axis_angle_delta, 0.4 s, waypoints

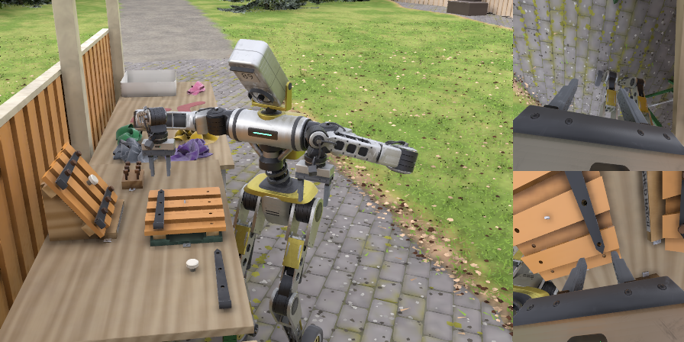R 329 -301 146, 0 0 -100, 48 -88 0, 45. L 300 270 147, 0 0 -100, 2 -100 0, 72. Base. Camera 1674 739 818, -83 -41 -37, -44 90 1

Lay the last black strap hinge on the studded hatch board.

right position: 0.1 0.1 0.1; rotation: 0.49 -0.66 0.57 0.2
left position: 0.0 -0.1 0.0; rotation: 0.68 -0.04 0.74 0.5
base: 0.0 0.0 -12.1
